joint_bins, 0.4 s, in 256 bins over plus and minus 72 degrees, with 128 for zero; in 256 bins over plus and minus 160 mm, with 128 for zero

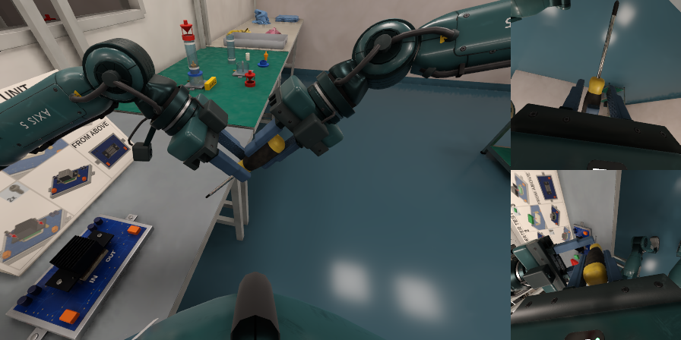R joints 135 37 -126 117 -28 35 42, 386 -8 1029, 1 69 -72, 1 -72 -69, 29. L joints 80 42 -63 120 -81 71 -12, 385 23 1009, 5 -65 -76, 100 3 4, 42. Torso joints 316. Base. Head 0 43. Camera 112 0 1249, 73 0 -68, 0 -100 0

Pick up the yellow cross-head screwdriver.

128 128 128 128 128 128 128 0 132 134 135 127 139 135 125 97 128 128 128 128 128 128
